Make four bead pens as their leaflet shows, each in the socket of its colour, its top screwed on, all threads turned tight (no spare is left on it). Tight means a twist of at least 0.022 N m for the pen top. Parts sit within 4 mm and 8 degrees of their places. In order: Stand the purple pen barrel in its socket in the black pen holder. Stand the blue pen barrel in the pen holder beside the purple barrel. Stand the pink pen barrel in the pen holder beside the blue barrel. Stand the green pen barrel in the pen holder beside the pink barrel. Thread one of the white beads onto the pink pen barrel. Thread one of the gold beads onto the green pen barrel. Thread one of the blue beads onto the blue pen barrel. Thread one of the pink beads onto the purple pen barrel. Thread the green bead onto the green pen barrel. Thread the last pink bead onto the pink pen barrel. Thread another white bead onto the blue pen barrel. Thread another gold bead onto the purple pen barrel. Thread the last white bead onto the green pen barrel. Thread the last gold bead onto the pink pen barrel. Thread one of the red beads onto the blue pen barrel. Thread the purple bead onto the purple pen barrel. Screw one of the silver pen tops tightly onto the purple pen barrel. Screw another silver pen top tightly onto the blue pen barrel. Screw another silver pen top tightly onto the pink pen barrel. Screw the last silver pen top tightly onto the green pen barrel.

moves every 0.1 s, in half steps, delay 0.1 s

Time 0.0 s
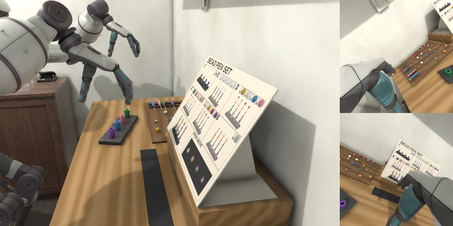C522 R452561435501600500600499499119t521486652i530630654m506630655e378553339 L439553592499600500400499502119t521513652i530370654m506370654e344561659

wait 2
R500502500 L500502500
Re496494499 Le492492501
Re492490499 Le488486502
R500500500e490486498 Le486482502
Re490488496 L500502500e485482504
Re488484496 Le481476503
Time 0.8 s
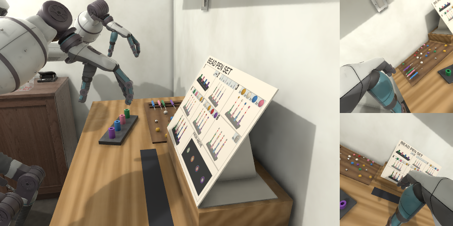C522 R452561435501600500600499499119t521486652i530630654m506630655e377551339 L439553592499600500400499502119t521513652i530370654m506370654e341558660

R500502500e487482496 Le479474503
Re485478495 L500500500e477470502
Re485478495 Le477470502
Re485476495 Le477466502
Re485474495 Le477464502
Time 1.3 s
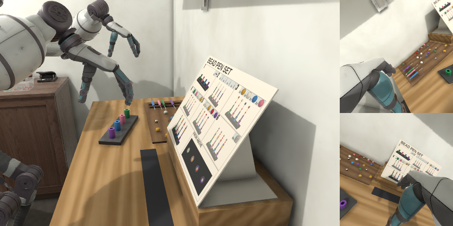C522 R452561435501600500600499499119t521486652i530630654m506630655e373545338 L439553592499600500400499502119t521513652i530370654m506370654e336550661

Re485474495 Le477464502
R500502500e484474497 Le479466503
Re484472497 Le480466501
Re484470497 Le480464501
Re484468497 L502502500e482464501
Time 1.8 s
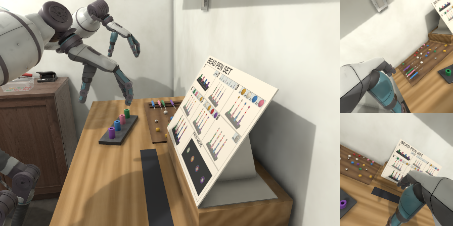C522 R452561435501600500600499499119t521486652i530630654m506630655e369538338 L439553592499600500400499502119t521513652i530370654m506370654e331541661

R498502500e484470497 Le484466501
Re486472498 Le484470499
Re486472498 Le484470499
Re486470500 Le486470498
Re486468500 Le486470498
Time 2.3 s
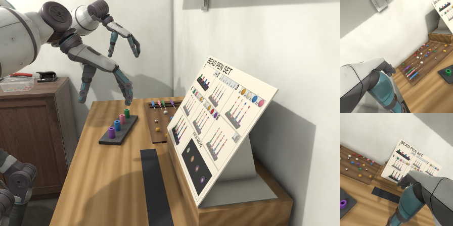C522 R452562435501600500600499499119t521486652i530630654m506630655e366530337 L439553592499600500400499502119t521513652i530370654m506370654e327533661

Re486466500 Le486470498
Re486466500 L500500500e486472498
R500498500e488468500 Le488474496
Re490474500 Le490480496
Re492478501 Le492484497
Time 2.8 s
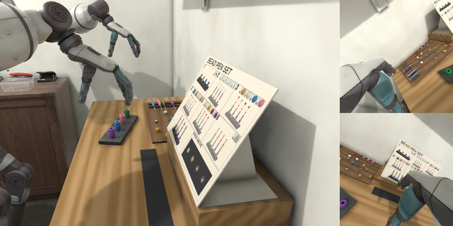C522 R452561435501600500600499499119t521486652i530630654m506630655e363522337 L439553592499600500400499502119t521513652i530370654m506370654e324526660

Re492482501 L500498500e494486497
R500496500 Le494488497
L500496500
R500496500
hold
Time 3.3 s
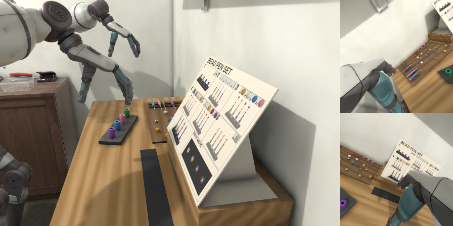C522 R452561435501600500600499499119t521486652i530630654m506630655e362519338 L439553592499600500400499502119t521513652i530370654m506370654e323524660

R500496500
hold
hold
R500500500 L500500500
R500502500e496492501 L500502500e496494497
Re493484503 L500504500e494490497
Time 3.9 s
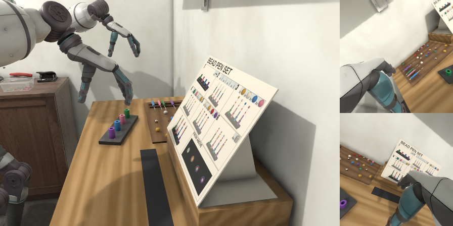C522 R452562435501600500600499499119t521486652i530630654m506630655e361518338 L439553592499600500400499502119t521513652i530370654m506370654e322524659

R500500500e491478503 Le493486495
Re491478505 Le493488495
R500502500e489470504 L500500502e491482492
Re487466506 Le489482490
Re485464508 Le490482488
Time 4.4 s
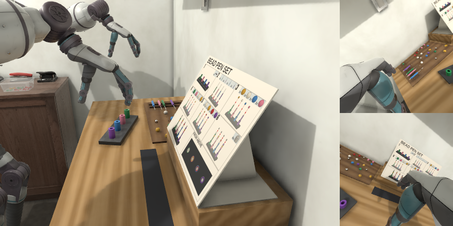C522 R452562435501600500600499499119t521486652i530630654m506630655e359511339 L439553592499600500400499502119t521513652i530370654m506370654e320520658

Re484462510 Le490482488
Re484462510 Le488484486
R498502498e484464512 Le490486486
R500500500e486468512 L500500500e490488486
R500500500e488474510 L500498500e492490489
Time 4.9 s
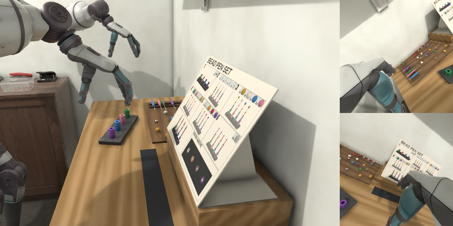C522 R452562435501600500600499499119t521486652i530630654m506630655e355502342 L439553592499600500400499502119t521513652i530370654m506370654e317516654

R500496498e490480509 Le493492491
R500496500e491486505 L500496500
Re495492503
hold
hold
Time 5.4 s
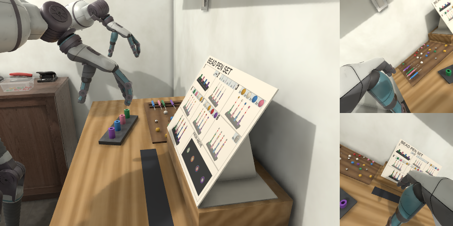C522 R452561435501600500600499499119t521486652i530630654m506630655e354499343 L439553592499600500400499502119t521513652i530370654m506370654e316514653

R500496498
hold
hold
L500498500i499500500m500502500
Li497500500m500524498
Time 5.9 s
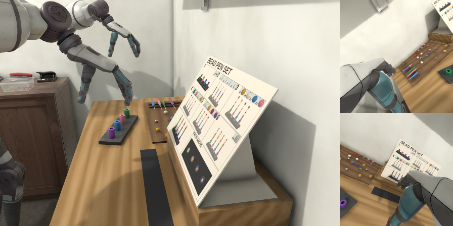C522 R452561435501600500600499499119t521486652i530630654m506630655e354499343 L439553592499600500400499502119t521513652i530370654m506370654e316514653

Li494500500m500554482
Li493500499m502565454
Lm503546449
Lm502519465
hold
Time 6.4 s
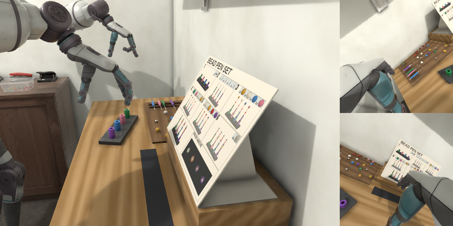C522 R452561435501600500600499499119t521486652i530630654m506630655e354498343 L439553592499600500400499502085t521514652i522374654m508444605e316514653

Lm500501492
Li499501500
R487494492 Lt500497501i500504501
R467488476 Lt500493501i500506500
R446482461 Lt500490501i500507499
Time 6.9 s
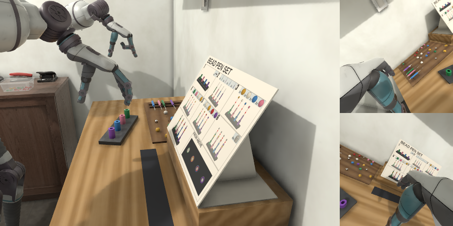C522 R450561434501600500600499499119t521486652i530630654m506630655e351497341 L439553592499600500400499502079t522512652i522380656m508446594e316514653

R429478448 Lt500490501i500507499
R422476443 Lt500490500i500508499
R421476440 Lt500490500i500509500
R422476443500500502500 Lt500490500i500510500
R422476443 Lt500490500i500510500
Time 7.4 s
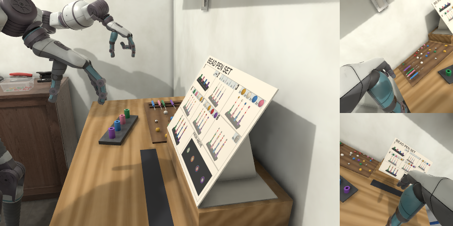C522 R431555420502600500600498499119t521486652i530630654m506630655e329488328 L439553592500600500400500502055t522495653i522393655m508446593e316514653

R422476443 Lt500490500i500510500
R422476443 Lt500490500i500511500
R435480451 Lt500490500i501511500
R451486464 Lt500490500i501511500
R473492479 Lt500490500i500505500
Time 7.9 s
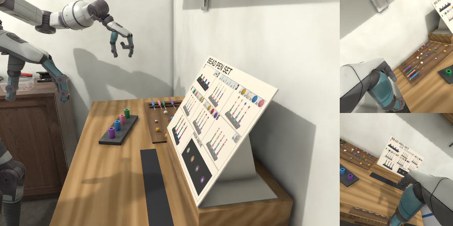C522 R412549406501600500600499499119t521486652i530630654m506630655e307476321 L439553592500600500400500502031t522480654i522410655m508446593e316514653

R489496492 Lt500490500i500505500
Lt500501500i500502500
Lt501493498i502512498m500500498
Lt500498500i500501500m500500499
Lt500496500i500499500
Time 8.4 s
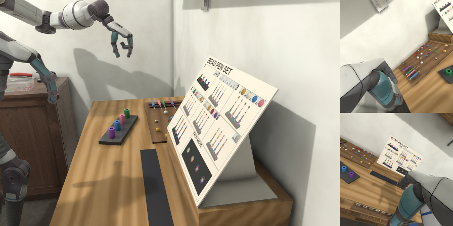C522 R410549404501600500600499499119t521486652i530630654m506630655e305475321 L439553592499600500400499502016t522469653i524421654m508446592e316514653

Lt500498500i499500500
Lt501488497i502512497m500500497 B503498500
Lt500499500i500499500m500500501 B509492500
Lt499502501 B518484500
B526477500
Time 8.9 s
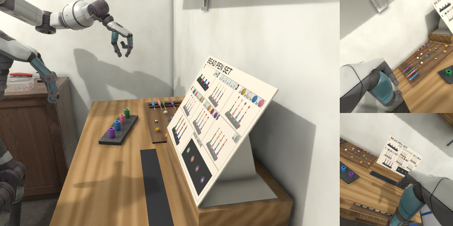C522 R411548403501600500600499499119t521486652i530630654m506630655e308475318 L441553590500600499400500502009t522463652i524423653m508446592e319514650

Li499497501 B533472500
B537468501
B540466501
B540466500
B537467500
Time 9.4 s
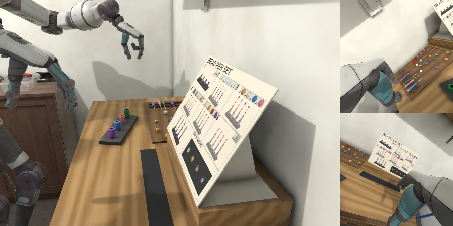C522 R431549386501600500600499499119t521486652i530630654m506630655e327475301 L459553574500600500400500502015t522467653i523417655m508446593e338514633

B533470500
B528475501
B521482500
B513489500
hold
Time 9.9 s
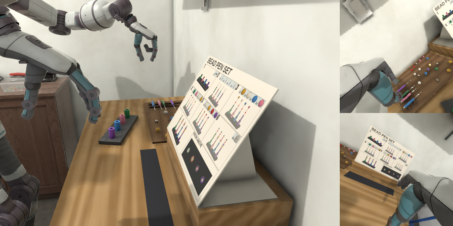C522 R446549372500600500600500499119t521486652i530630654m506630655e341475289 L475553560499600500400499502015t522467653i523417655m508446593e351514621

hold
hold
hold
hold
R505504497
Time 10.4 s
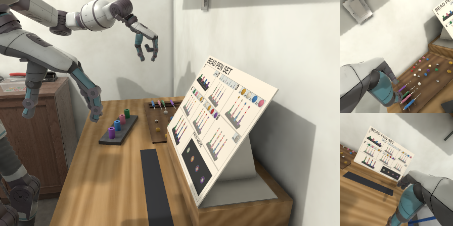C522 R445548373501600500600499499119t521486652i530630654m506630655e341475289 L474553561500600500400500502015t522467653i523417655m508446593e351514621

hold
hold
hold
hold
L517528507510498500500
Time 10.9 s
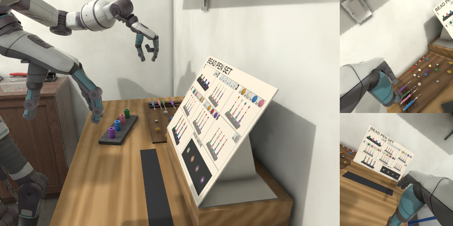C522 R446549373501600500600499499119t521486652i530630654m506630655e341475289 L474553560500600500400500502015t522467653i523417655m508446593e351514621

L534556514520494499500
L548582516528492501500
L557592522534490502500
L559600524536490502500
L559600524536490500500
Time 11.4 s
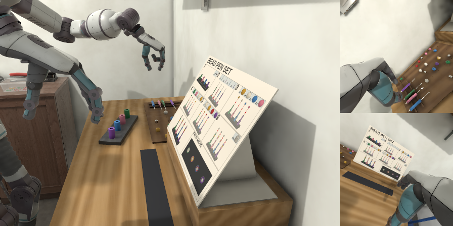C522 R446549373501600500600499499119t521486652i530630654m506630655e341475289 L485570565498598520400499496015t521467653i523417655m508446593e362528611

L559598522538490500500
L559600522538490502500
L559600522538490502500
L555598521534492502500e555540434
L538586514524494500500e541530448
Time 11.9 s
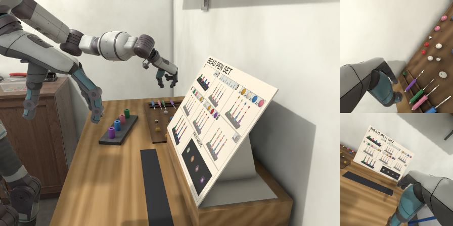C522 R446549373501600500600499499119t521486652i530630654m506630655e341475289 L500596573492587549401499486015t521467653i523417655m508446593e377541593

L521570508514498498500e520522465
L508540503508500499500
hold
hold
hold
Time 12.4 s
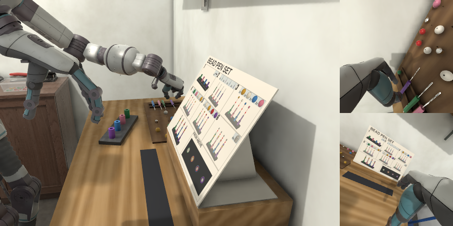C522 R446549373501600500600499499119t521486652i530630654m506630655e341475289 L504607575490582557401499483015t521467653i523417655m508446593e380544588

hold
hold
L502518500
L502536500498500500500
L500542500
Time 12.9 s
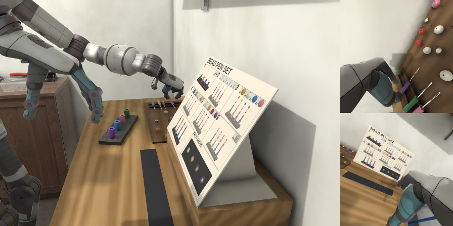C522 R446549373501600500600499499119t521486652i530630654m506630655e341475289 L504610575490582557401500484015t521467653i523417655m508446593e380546587

L502532500
L502518500500500498500
hold
hold
Lt500497500i500502500
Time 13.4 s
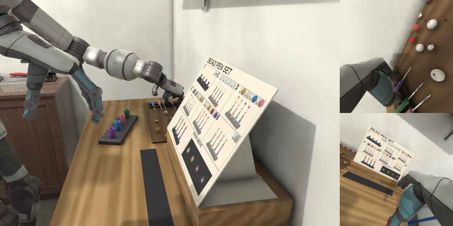C522 R446549373501600500600499499119t521486652i530630654m506630655e341475289 L504616575491582556401500483015t521467653i523417655m508446593e380547586

Lt500494500i501505500
Lt500494500i501505500
Lt500495500i501506500
Lt500495500i501506500
Lt500495500i501506500
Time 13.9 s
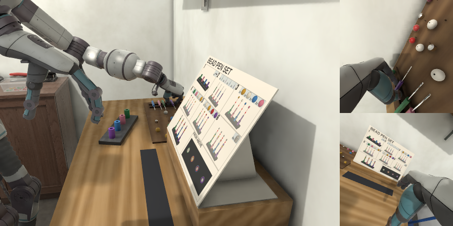C522 R446549373501600500600499499119t521486652i530630654m506630655e341475289 L505615575491582557401500484005t522460653i524423655m508446593e380547586

Lt500495500i501506500
Lt500495500i501507500
Lt500498499i500505499
Lt500494498i501508497m500500497
Lt501489496i502512495m500501496
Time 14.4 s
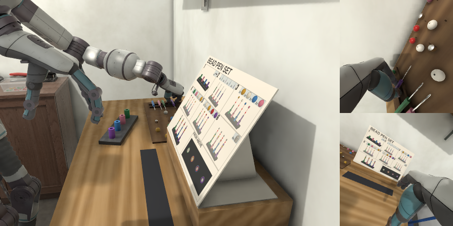C522 R446549373501600500600499499119t521486652i530630654m506630655e341475289 L505615575491582557401500484000t521457654i524427656m508446593e380547586

Lt501488496m500501496
Lt501487496i502512496m500500496
Lm500500496
Lm500500496
Lm500500496
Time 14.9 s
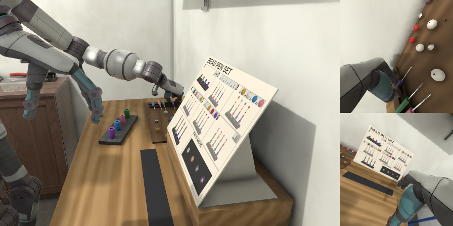C522 R446549373501600500600499499119t521486652i530630654m506630655e341475289 L504615575491582557401500484000t521455653i524428655m508446586e380547586

hold
L500496500m500500496
L498470498
L495440493496498499500t501491498i501508498m500499497
L480426476482492497500t501492498i501507498
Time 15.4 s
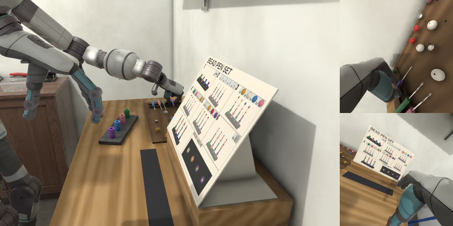C522 R446549373501600500600499499119t521486652i530630654m506630655e341475289 L504611574491582556401500483000t521455653i524429655m508446581e379546588

L459434453468486495500t501491497i501509497m500498498e473490528
L442446436459482493500t501490497i502510497
L435454428453480490500t501488497i502511497
L431462424449478488500t501487496i502512496
L431464426450478486500
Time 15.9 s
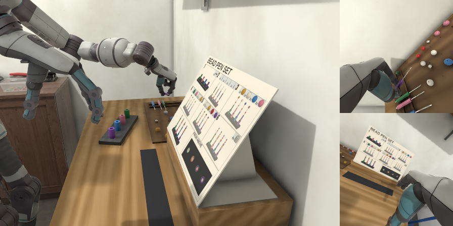C522 R446549373501600500600499499119t521486652i530630654m506630655e341475289 L492597559492596526405500470000t522455653i525429655m508444578e368547594

L429466424450478486500
L429468424450478484500
L426474421451478480500e412534496
L424484421451478478500e399538487
L422494418453478476500e387546471
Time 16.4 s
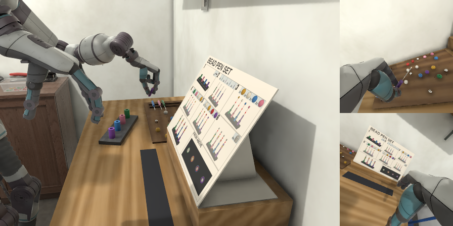C522 R446549373501600500600499499119t521486652i530630654m506630655e341475289 L474588537508598482412498452000t522455653i524429655m508444578e345555594

L423500416454478474500e376554453
L419512416454478472500e361560435
L419520416456478470500e348560414
L421520416459478469500e340556389
L423520414461478467500e338546366
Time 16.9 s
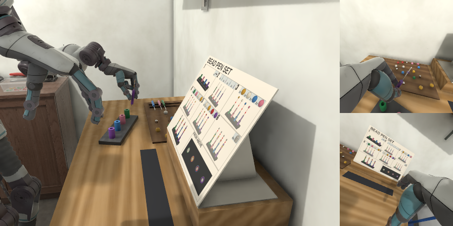C522 R446549373501600500600499499119t521486652i530630654m506630655e341475289 L455588514537578450422496437000t522455653i524429655m508444578e310569575

L425524415468482472500
L431520416477488480500
L447514426488492488500
L463512443t502489497i502509497
L481506468496498497500t502493498i501506498
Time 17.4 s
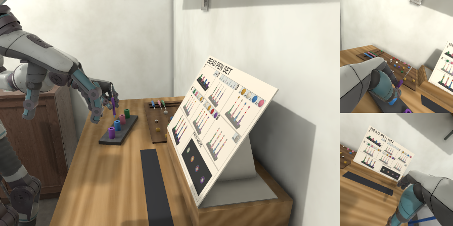C522 R446549372501600500600499499119t521486652i530630654m506630655e341475289 L439591494556559442430496429000t522455653i524429655m508444578e282575545

Lt501494498i500505499m500501501
Lm500501502
L500502500m500501502
Li501506498m500500502
hold
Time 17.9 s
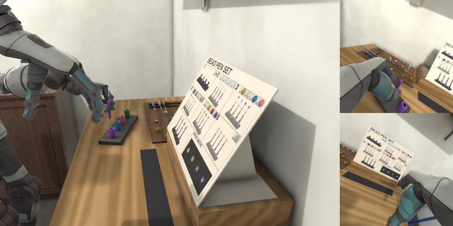C522 R446549373501600500600499499119t521486652i530630654m506630655e341475289 L438592492557558441430495428000t522456653i524428656m509445580e280574543

hold
hold
L500502500
hold
hold
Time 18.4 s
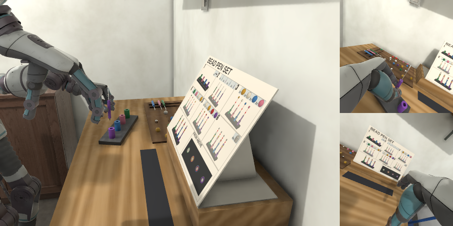C522 R446549373501600500600499499119t521486652i530630654m506630655e341475289 L438592491557558441430495429000t522456653i524428655m509445581e280574543

hold
L506498477502502498500e512508490
L512496453504502499500e521516471
L518496440504502499500
L518498438504502499500e530520468
L512508453502504498500e527512494
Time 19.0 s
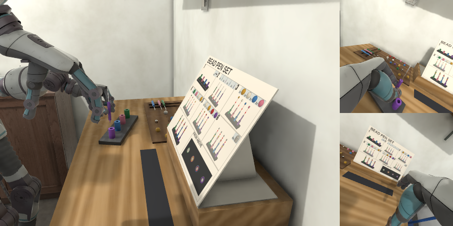C522 R446549373501600500600499499119t521486652i530630654m506630655e341475289 L440591482556558442429498429000t522456653i524428655m509445581e285578536

L506516475e517504509
L503518492t500493498i501506498e507500509
L500518500500500500500t500494498e499500504
L498518500e496500499
L500516498e496500497
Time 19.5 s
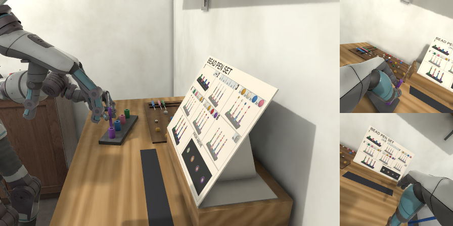C522 R446549373500600500600500499119t521486652i530630654m506630655e341475289 L441595477556559442428499430000t522456653i524428655m509445581e287579537

L500514500i501505499e496498497
L500514502e496498499
L500508500e498500500
L500504500
hold
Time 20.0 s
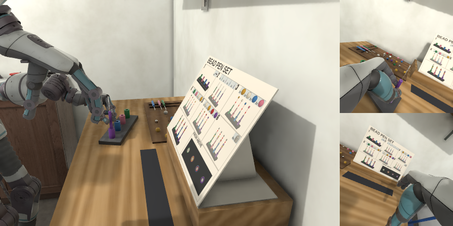C522 R446549373501600500600499499119t521486652i530630654m506630655e341475289 L441598477556559441428499430000t522456653i524428655m509445581e287579537

hold
hold
hold
hold
L500500502
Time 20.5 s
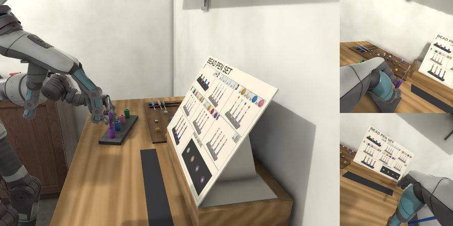C522 R446549373501600500600499499119t521486652i530630654m506630655e341475289 L441598477556559442428499430000t522456653i524428655m509445581e287579537

hold
hold
hold
L500510500
L500520500
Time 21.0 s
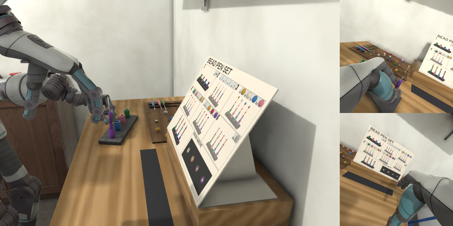C522 R446549373501600500600499499119t521486652i530630654m506630655e341475289 L441599477556559442428499430000t522456653i524428655m509445581e287579537

L500524500
L500520500
L500514500
hold
hold
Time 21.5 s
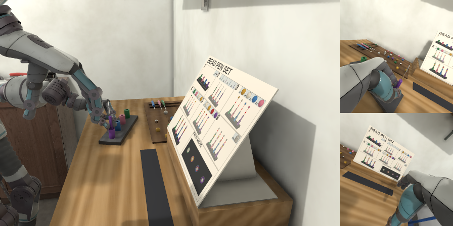C522 R446549373501600500600499499119t521486652i530630654m506630655e341475289 L441603477556559442428499430000t522456653i524428655m509445581e286579535

hold
L500500502500500498500t500497499i500503499
Lt499500500i500501500
L500500500500500500500t500501500i500499500
L500500500500498502500i500499500
Lt500501500i500499500
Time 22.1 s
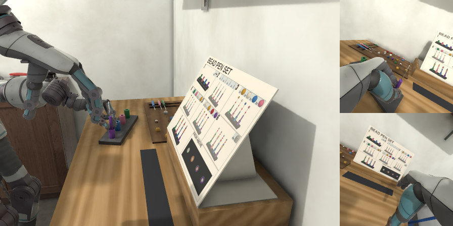C522 R446549373501600500600499499119t521486652i530630654m506630655e341475289 L442603477556558442428499430001t522457653i524427656m509445581e286579535

L500500500500500500500t500501500i500498500
Lt500505500i499495500m500500501
Lt500508500i499492499m500500503
Lt500508500i499493499m500503506
Lm500502506
